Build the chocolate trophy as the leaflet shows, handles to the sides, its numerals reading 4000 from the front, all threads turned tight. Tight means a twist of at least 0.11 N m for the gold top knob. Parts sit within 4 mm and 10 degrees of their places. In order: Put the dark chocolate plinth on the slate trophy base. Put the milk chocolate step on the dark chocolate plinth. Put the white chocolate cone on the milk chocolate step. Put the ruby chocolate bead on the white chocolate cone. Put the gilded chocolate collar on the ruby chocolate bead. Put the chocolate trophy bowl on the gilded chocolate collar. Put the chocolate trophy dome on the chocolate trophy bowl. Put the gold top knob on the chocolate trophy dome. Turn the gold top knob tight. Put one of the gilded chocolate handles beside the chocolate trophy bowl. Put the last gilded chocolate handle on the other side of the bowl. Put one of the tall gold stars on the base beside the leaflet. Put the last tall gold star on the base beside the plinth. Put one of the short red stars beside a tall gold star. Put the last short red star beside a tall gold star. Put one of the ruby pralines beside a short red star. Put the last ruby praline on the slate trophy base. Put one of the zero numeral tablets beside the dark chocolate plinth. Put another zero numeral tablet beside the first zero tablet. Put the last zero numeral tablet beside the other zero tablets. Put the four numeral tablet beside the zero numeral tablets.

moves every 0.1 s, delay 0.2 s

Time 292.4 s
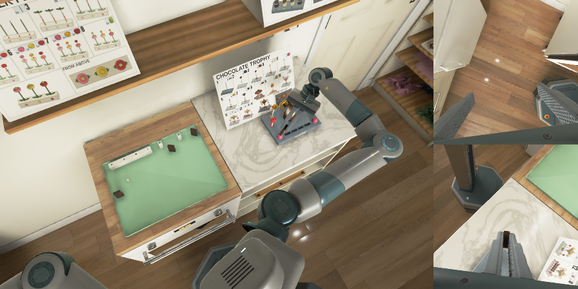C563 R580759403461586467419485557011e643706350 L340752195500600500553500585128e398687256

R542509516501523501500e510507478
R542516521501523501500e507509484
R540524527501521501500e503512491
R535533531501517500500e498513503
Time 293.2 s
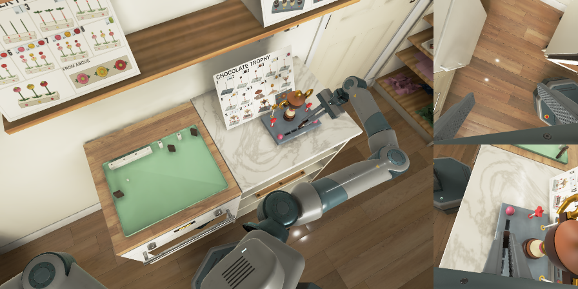C563 R606773419448585490456483588011e648712340 L340752195500600500553500585128e398688256

hold
R501500500
hold
hold
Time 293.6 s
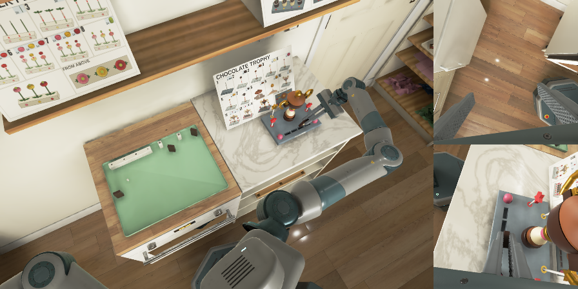C563 R609778424448585492457483589011e646714344 L340752195500600500553500585128e398687256

R500499499
hold
R499499499
hold
R499499498
hold
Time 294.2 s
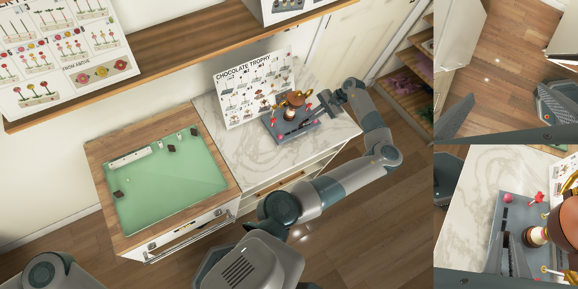C563 R609779424448585492457483589011e646714344 L340752195500600500553500585128e398687256

hold
hold
R500501498
R501503498
R501505498499500501500
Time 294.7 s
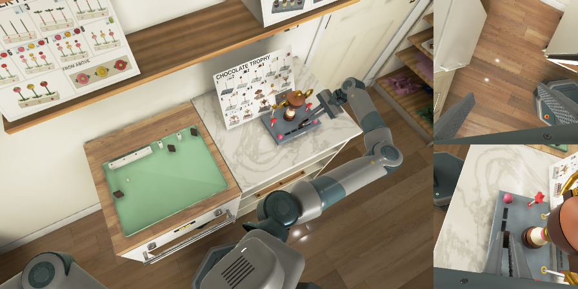C563 R609779424448585492457483589011e646714344 L340752195500600500553500585128e398687256

R501505498
R500505499
R501504499
R501503498
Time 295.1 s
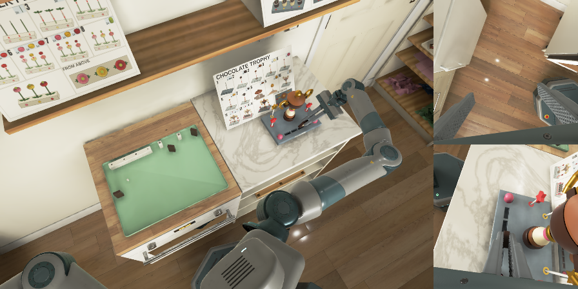C563 R609780423448585491457483589011e645715345 L340752195500600500553500585128e398687256

R501502498
R501501498
hold
R502500498
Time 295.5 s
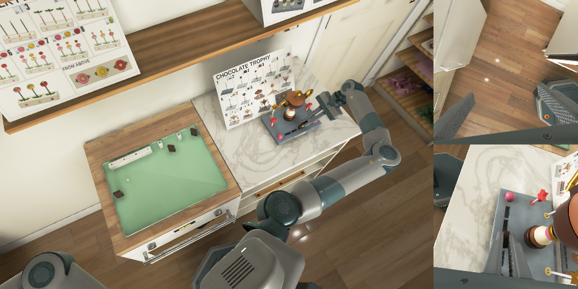C563 R609782423448585491457483589011e645716345 L340752195500600500553500585128e398687256

R503500498500500499500
R502501498499500498500
R501502499498500497500
R498504500496501494500
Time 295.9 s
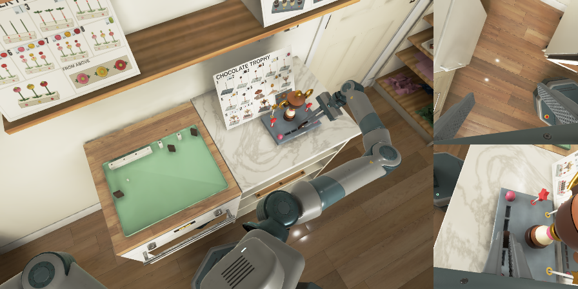C563 R609783423448585491457483589011e645716344 L340752195500600500553500585128e398687256

R497505501494501492500e492494517
R497506501494501492500
R498506500495500493500
R499504499497500496500
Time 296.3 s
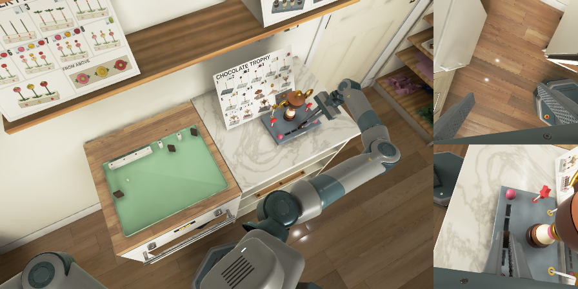C563 R609784424453587488457489590011e644714347 L340752195500600500553500585128e398687256

hold
hold
hold
R500499498500500500510
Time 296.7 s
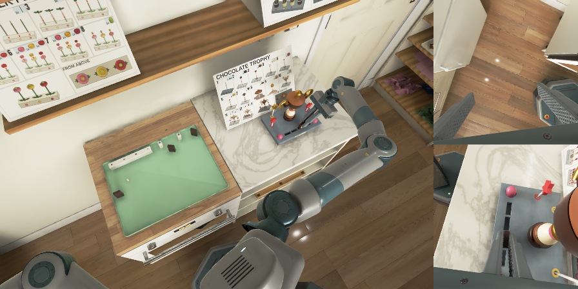C563 R608786424458589484457496590011e642713351 L340752195500600500553500585128e398687256

R500499498500500499509
hold
R500498499500500500500
hold
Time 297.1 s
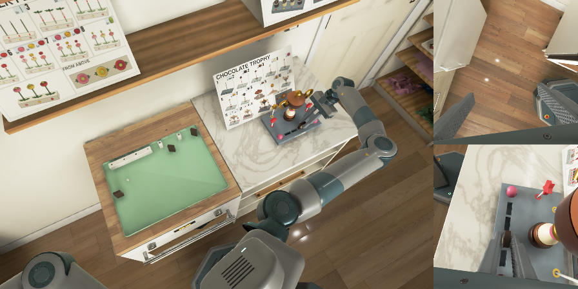C563 R608786424458590484457496590020e642713351 L340752195500600500553500585128e398687256

hold
R500499499
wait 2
R500488498
R497478496
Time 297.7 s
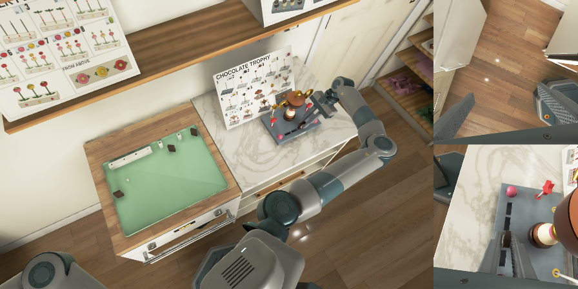C563 R608786424458589484457496590020e642713351 L340752195500600500553500585128e398687256

R485471487500499500500
R472471478501497500500e508491486
R459473469504493500500e510495482
R454477464506489500500e510495481
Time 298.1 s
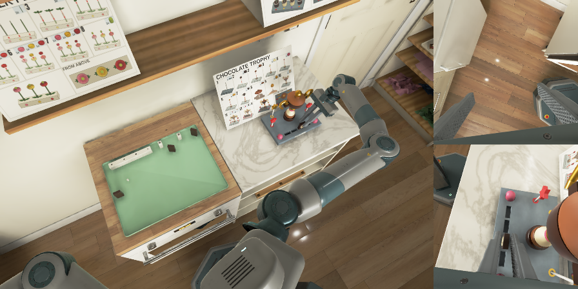C563 R606781423458589484457496590020e643710350 L340752195500600500553500585128e398687256

R452483465508485499500e507496486
R453487468509482499510e504498492
R454492473510480499500e500500500
R455496476510479499500e497502506
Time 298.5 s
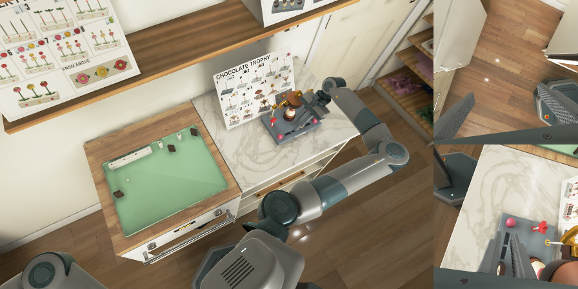C563 R591773412462591485446491584020e647708343 L340752195500600500553500585128e398688256

R455498478509478499500e495502511
R455499479509478499500e492501516
R455500479509478499500e490501519
R455501480509479498500e488499523
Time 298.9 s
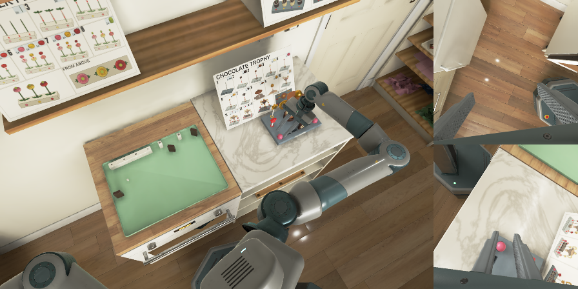C563 R575771404468594487427484566030e647708343 L340752195500600500553500585128e398688256

R455501480508479498500e486499526
R455501480508479498500e482499530
R455501480508478498500e479498533
R455501481507478498500e474497537
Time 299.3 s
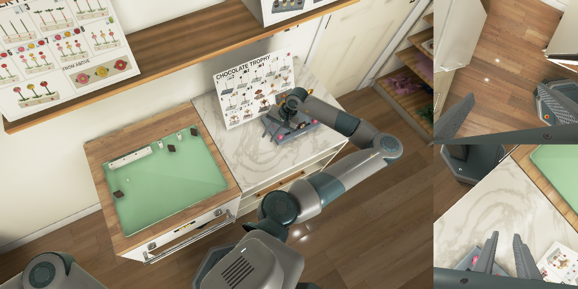C563 R559772397474596490412480543030e643707351 L340752195500600500553500585128e398688256

R455502481507478497500e471497540
R455501481507478497500e465499542
R455502480506478497500
R455501481506478497500
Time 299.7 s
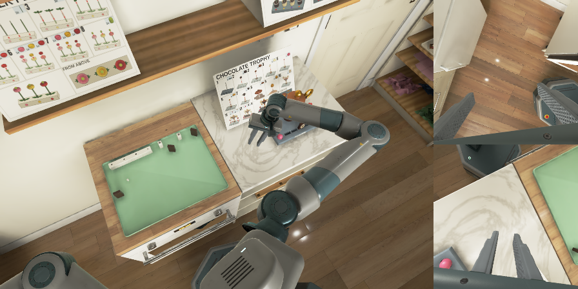C563 R542772391479598492403481516030e635706363 L340752195500600500553500585128e398687256

R455502481505478497500
R455502481505477497500
R455501481505477496500
R455501482505478496500
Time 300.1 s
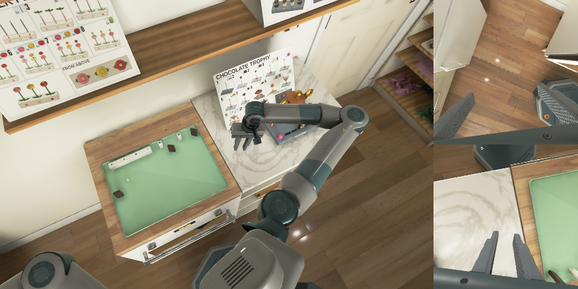C563 R526773385486599495402485488030e620706379 L340752195500600500553500585128e398687256

R454501482505478496500
R454501481504478496500
R454501481504477496500
R455501481503477496500
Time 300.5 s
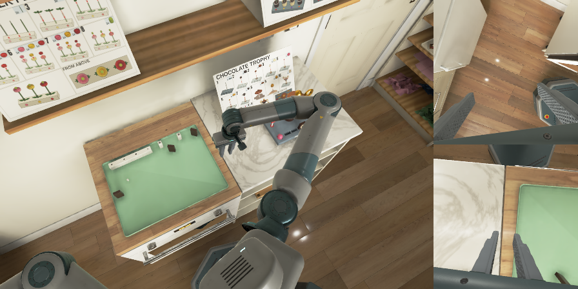C563 R510774380492600498408492461030e599705394 L340752195500600500553500585128e398687257

R455501482503477495500e426498519 Le500501500
R455500482502478495500
R454500482502478495500
R455500482502478495500
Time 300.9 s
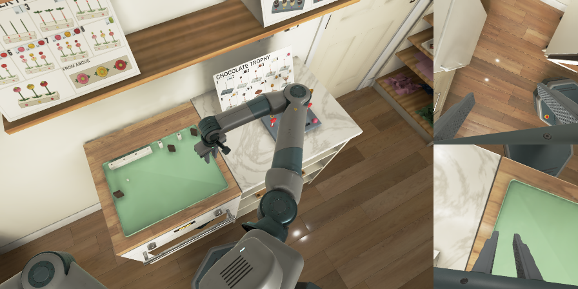C563 R493775374498600500423499436030e574705403 L340752195500600500553500585128e398687257

R454500482502478495500
R455500483502478495500
R454501483501477495500
R455501483501477494500e434496489
